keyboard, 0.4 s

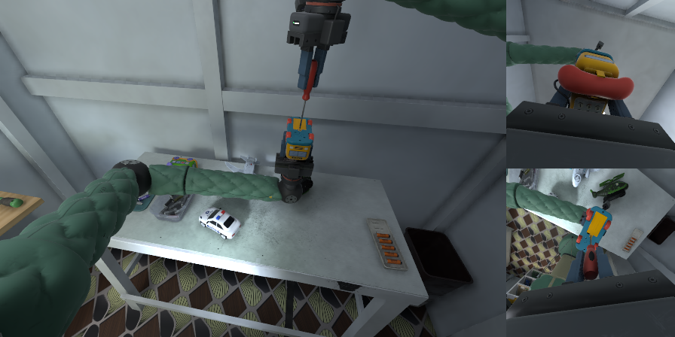R 121 140 468, -3 100 1, 87 2 50, 22. L 122 293 488, 0 -100 0, -99 0 16, 57. Base. Head 9 39. Camera 690, 0 64 77, 100 0 0

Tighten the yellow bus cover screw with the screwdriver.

R> d1 f8 e14 x21 L> x10
